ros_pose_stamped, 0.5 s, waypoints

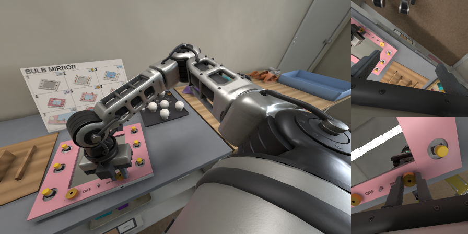R 342 -69 48, 0 0 -100, -59 -81 0, 24. L 292 200 396, 0 0 -100, 0 100 0, 110. Base. Head -48 39. Camera 97 -63 426, 52 -57 -63, -74 -68 0
right_pose: {position: {x: 0.3425, y: -0.0691, z: 0.0480}, orientation: {x: -0.951, y: 0.309, z: 0.001, w: 0.000}}
right_gripper: {position: 0.0241}
left_pose: {position: {x: 0.2923, y: 0.1998, z: 0.3960}, orientation: {x: 0.000, y: 1.000, z: 0.000, w: 0.000}}
left_gripper: {position: 0.1100}
base: {forward: 0.0000, left: 0.0000, turn_left: 0.000}
head: {pan: -0.830, tilt: 0.688}

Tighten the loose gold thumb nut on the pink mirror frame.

right_pose: {position: {x: 0.3434, y: -0.0696, z: 0.0480}, orientation: {x: -0.791, y: 0.612, z: 0.001, w: 0.001}}
right_gripper: {position: 0.0000}
left_pose: {position: {x: 0.2926, y: 0.1999, z: 0.3960}, orientation: {x: 0.000, y: 1.000, z: 0.000, w: 0.000}}
